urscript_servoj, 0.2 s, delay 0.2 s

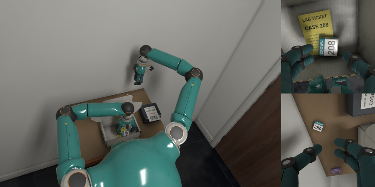R joints 126 81 -96 91 118 -85 -128, 517 -296 230, 6 14 -99, -95 32 -1, 22, tips 0 -20 145, 12 19 147, -12 19 146. L joints 110 18 -77 106 -90 86 0, 302 -112 61, 1 0 -100, -36 -93 0, 53, tips 0 35 145, 12 -36 147, -12 -34 147. Torso joints 444. Base. Camera -195 189 1067, 54 -40 -74, -51 -86 10
servoj([2.2024, 1.4216, -1.6785, 1.5797, 2.0535, -1.4877, -2.2315]) # right
rq_move(210) # right
set_thumb([0.000, -0.020, 0.145]) # right
set_index([0.012, 0.019, 0.147]) # right
set_middle([-0.012, 0.019, 0.146]) # right
servoj([1.9188, 0.3072, -1.3484, 1.8446, -1.5628, 1.5049, -0.0029]) # left
rq_move(148) # left
set_thumb([0.000, 0.035, 0.145]) # left
set_index([0.012, -0.036, 0.147]) # left
set_middle([-0.012, -0.034, 0.147]) # left
set_torso([0.444])
set_base([0.000, 0.000, 0.0000])

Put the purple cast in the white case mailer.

servoj([2.2023, 1.4208, -1.6787, 1.5797, 2.0533, -1.4875, -2.2308]) # right
set_thumb([0.000, -0.021, 0.146]) # right
set_index([0.012, 0.019, 0.146]) # right
servoj([1.9527, 0.4693, -1.2589, 2.0179, -1.4595, 1.5697, 0.0586]) # left
rq_move(110) # left
set_thumb([0.000, 0.045, 0.145]) # left
set_index([0.012, -0.044, 0.146]) # left
set_middle([-0.012, -0.044, 0.147]) # left
